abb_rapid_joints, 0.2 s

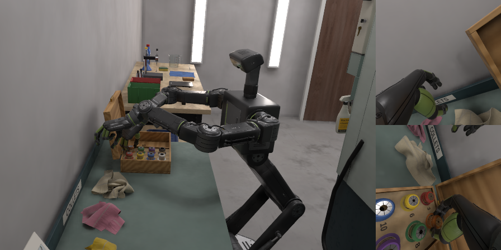R joints 87 33 -86 94 -122 75 -145, 572 -135 84, 0 -28 -96, 92 38 -11, 27, tips 14 20 124, 23 63 125, 6 62 126, -10 43 56, -22 41 51. L joints 92 20 -82 73 -139 66 -120, 703 73 206, 35 0 -94, -94 0 -35, 45, tips 15 -17 125, 24 -77 126, 6 -77 126, -10 -40 66, -21 -39 60. Torso joints 397. Base. Camera 797 1400 792, -30 -89 -35, -95 30 7
T_ROB_R: MoveAbsJ [86.6,33.3,-86.5,93.6,-122.3,75.4,-144.7], vmax, fine, tool0;
T_ROB_R: g_MoveTo 27.2;
T_ROB_R: Set_thumb [14.3,20.5,124.2];
T_ROB_R: Set_index [23.4,62.9,125.5];
T_ROB_R: Set_middle [5.8,62.4,126.1];
T_ROB_R: Set_ring [-10.1,43.3,55.6];
T_ROB_R: Set_little [-22.1,41.5,50.6];
T_ROB_L: MoveAbsJ [91.9,19.8,-81.6,73.2,-139.2,65.9,-119.5], vmax, fine, tool0;
T_ROB_L: g_MoveTo 45.5;
T_ROB_L: Set_thumb [14.6,-16.5,124.6];
T_ROB_L: Set_index [23.9,-77.0,125.6];
T_ROB_L: Set_middle [6.3,-77.0,125.6];
T_ROB_L: Set_ring [-9.5,-40.1,65.5];
T_ROB_L: Set_little [-21.2,-38.7,59.5];
Set_torso [396.8];
Set_base [0.0,0.0,0.0];

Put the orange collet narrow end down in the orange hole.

T_ROB_R: MoveAbsJ [86.7,33.5,-86.4,93.9,-122.3,75.5,-144.7], vmax, fine, tool0;
T_ROB_R: g_MoveTo 35.6;
T_ROB_R: Set_thumb [14.3,16.1,124.2];
T_ROB_R: Set_index [23.4,69.6,125.5];
T_ROB_R: Set_middle [5.8,70.0,125.6];
T_ROB_R: Set_ring [-10.1,42.9,56.6];
T_ROB_R: Set_little [-21.7,41.4,50.5];
T_ROB_L: g_MoveTo 45.7;
T_ROB_L: Set_thumb [14.8,-16.2,124.6];
T_ROB_L: Set_index [23.8,-77.7,125.6];
T_ROB_L: Set_middle [6.3,-77.1,125.6];
T_ROB_L: Set_ring [-9.5,-40.2,65.3];
T_ROB_L: Set_little [-20.8,-38.8,59.0];
